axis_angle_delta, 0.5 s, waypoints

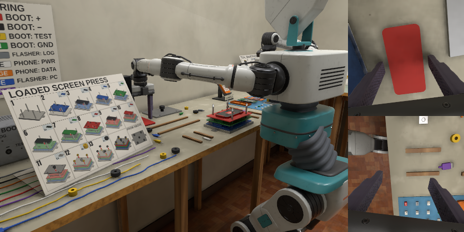R 303 -145 129, 0 0 -100, 100 -1 0, 91. L 602 398 19, 0 0 -100, 8 -100 0, 86. Base. Camera -495 961 390, 79 -54 -28, -57 -82 -1

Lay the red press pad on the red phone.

right position: 0.1 0.0 0.0; rotation: 0.03 -0.13 0.99 0.6
left position: 0.0 0.0 -0.7; rotation: -0.04 -0.06 -1.00 0.5; gripper: 6.2
base: 0.0 0.0 0.0
